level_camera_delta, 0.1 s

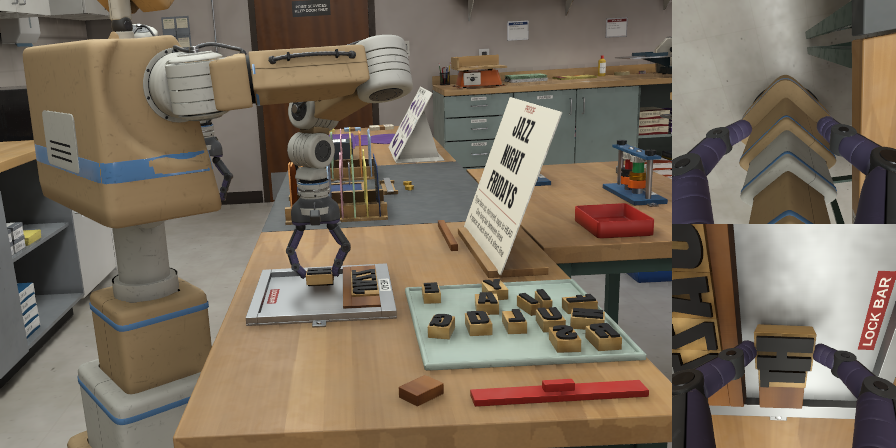R -56 423 1312, 0 100 0, -100 0 1, 45, tips 0 -31 146, 0 31 146. L -341 350 1743, 0 100 1, 99 0 -14, 56, tips 0 37 146, 0 -36 147. Base. Camera 467, -1 25 97, 100 6 0

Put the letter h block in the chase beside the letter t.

R500513502500500500485t500511498i500483496 L500500500500500500501t500500500i500500500 B500500500
